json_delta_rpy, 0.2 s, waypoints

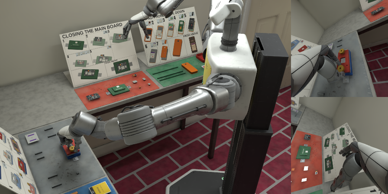R 483 -474 241, 0 0 -100, 100 0 0, 104, tips 9 -10 133, 25 112 135, 7 113 135, -11 113 131. L 680 233 48, 0 0 -100, -85 52 -1, 13, tips 15 -31 133, 16 -71 136, 7 -48 68, -11 -47 60. Base. Camera 277 1295 1096, 7 -81 -58, -100 -9 1

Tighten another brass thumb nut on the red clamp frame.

{"right": {"position": {"x": 0.0, "y": -0.1, "z": -0.1}, "thumb": {"thumb_x": 0.0, "thumb_y": 0.1, "thumb_z": 0.0}}, "left": {"position": {"x": 0.0, "y": 0.0, "z": -0.1}, "rotation": {"roll": 0.0, "pitch": 0.0, "yaw": -0.1}, "grip": 0.18, "thumb": {"thumb_x": -1.0, "thumb_y": 5.0, "thumb_z": 0.1}, "index": {"index_x": 0.0, "index_y": -4.5, "index_z": 0.0}, "middle": {"middle_x": 0.0, "middle_y": 0.0, "middle_z": 1.5}, "ring": {"ring_x": 0.0, "ring_y": 1.0, "ring_z": 2.5}}, "base": {"forward": 0.0, "left": 0.1, "turn_left": 0.0}}
